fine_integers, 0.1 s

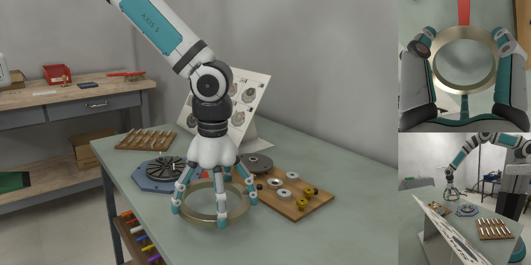R 321 -594 63, 0 0 -100, -14 -99 0, 156, tips 0 -87 147, 82 -27 147, 50 68 147, -50 69 147, -82 -27 147. Base. Camera -126 -913 433, 73 58 -37, 61 -79 -3
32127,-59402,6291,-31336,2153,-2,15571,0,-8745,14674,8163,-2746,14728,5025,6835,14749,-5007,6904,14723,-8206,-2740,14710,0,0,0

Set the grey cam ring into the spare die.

33310,-56234,9758,-31012,4973,4,14075,0,-5505,15100,2708,-901,14761,1648,2296,14774,-1661,2299,14748,-2668,-877,14763,-2,3,-1
